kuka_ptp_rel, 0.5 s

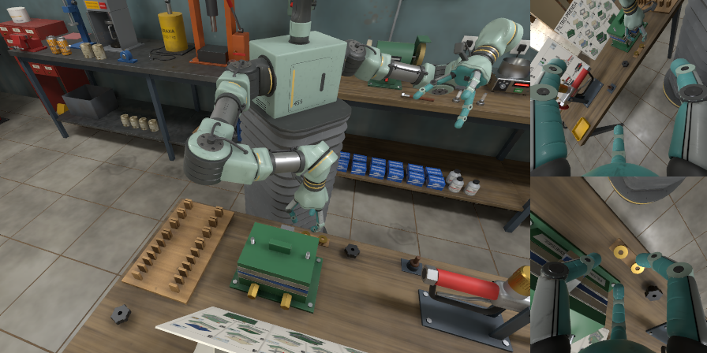R joints 88 42 -106 126 107 -93 54, 381 -178 94, -2 -1 -100, 53 85 -2, 54, tips 0 -36 147, 30 18 147, -30 18 147. L joints 63 57 -23 111 -97 108 -148, 435 219 403, 14 -78 -61, -98 -18 0, 142, tips 0 82 147, 71 -41 147, -71 -41 147. Torso joints 396. Base. Camera 791 -562 747, -65 37 -66, 50 87 0

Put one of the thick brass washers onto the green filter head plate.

R: PTP_REL {A1 -2.31, A2 -0.50, A3 -0.39, A4 -0.95, A5 -3.24, A6 1.09, A7 1.67}
